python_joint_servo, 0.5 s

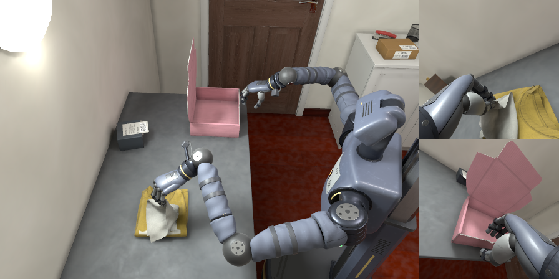R joints 91 71 -70 122 65 -78 52, 524 -287 965, 17 0 -98, 98 1 17, 39, tips 15 20 124, 21 74 125, 4 74 125, -13 75 122, -28 76 109. L joints 75 35 -61 89 20 -105 77, 674 290 915, 21 20 -96, -67 -68 -29, 0, tips 15 -41 125, 22 -51 126, 4 -50 125, -13 -47 122, -28 -49 109. Torso joints 534. Base. Camera 255 853 1879, 27 -66 -70, -92 -39 1
right.servo_j([1.586, 1.231, -1.222, 2.137, 1.134, -1.354, 0.901])
right.gripper.move(0.039)
right.move_thumb(0.015, 0.020, 0.124)
right.move_index(0.021, 0.074, 0.125)
right.move_middle(0.004, 0.074, 0.125)
right.move_ring(-0.013, 0.075, 0.122)
right.move_little(-0.028, 0.076, 0.109)
left.servo_j([1.315, 0.606, -1.071, 1.552, 0.357, -1.824, 1.341])
left.gripper.move(0.000)
left.move_thumb(0.015, -0.041, 0.125)
left.move_index(0.022, -0.051, 0.126)
left.move_middle(0.004, -0.050, 0.125)
left.move_ring(-0.013, -0.047, 0.122)
left.move_little(-0.028, -0.049, 0.109)
torso.move(0.534)
base.move(0.000, 0.000, 0.000)

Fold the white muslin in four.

right.servo_j([1.585, 1.231, -1.223, 2.138, 1.133, -1.352, 0.902])
right.move_index(0.021, 0.073, 0.125)
right.move_middle(0.004, 0.073, 0.125)
left.servo_j([1.359, 0.600, -0.997, 1.357, 0.496, -1.881, 1.334])
left.move_thumb(0.017, -0.061, 0.117)
left.move_index(0.020, -0.039, 0.121)
left.move_middle(0.005, -0.045, 0.123)
torso.move(0.535)
